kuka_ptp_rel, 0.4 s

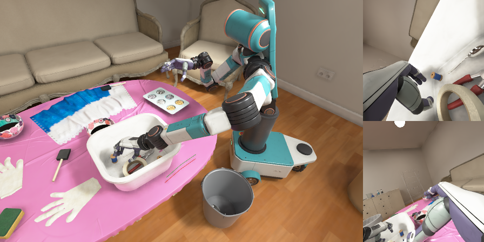R joints 56 11 -41 138 3 -70 85, 560 102 761, 35 86 -37, 91 -21 37, 93, tips 15 -10 122, 21 103 119, 4 105 123, -13 105 119, -28 101 98. L joints -30 111 23 89 19 -4 62, 706 491 547, 37 25 -89, -87 42 -25, 42, tips 15 -19 122, 21 -76 123, 4 -76 123, -13 -76 120, -27 -76 107. Torso joints 28. Camera 416 1009 1237, 7 -75 -65, -99 -12 3

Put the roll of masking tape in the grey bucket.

R: PTP_REL {A1 -0.04, A2 0.02, A3 0.01, A4 0.12, A5 -0.04, A6 -0.08, A7 0.00}
L: PTP_REL {A1 3.50, A2 9.88, A3 -11.77, A4 -4.66, A5 7.69, A6 8.46, A7 5.84}
L: GRIP(41.8)
